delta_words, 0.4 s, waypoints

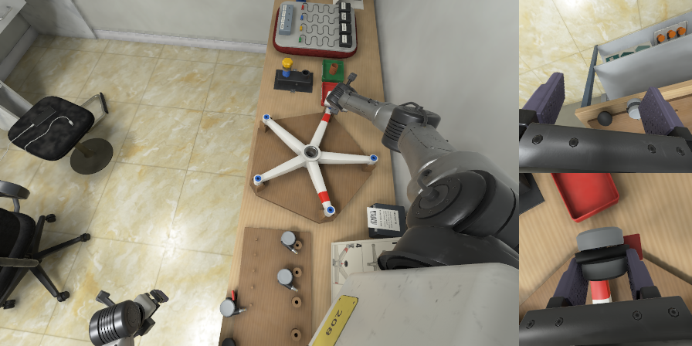R 328 810 679, 24 84 49, 92 -4 -39, 49. L -317 786 -86, 0 100 0, 62 0 79, 94. Base. Head -52 66. Camera 953, 0 91 41, 100 0 0

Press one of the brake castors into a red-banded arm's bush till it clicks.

R left 1 up 7 near 4 tipaway 2 tipleft 1 close 10 L left 1 up 1 near 1 B500499500
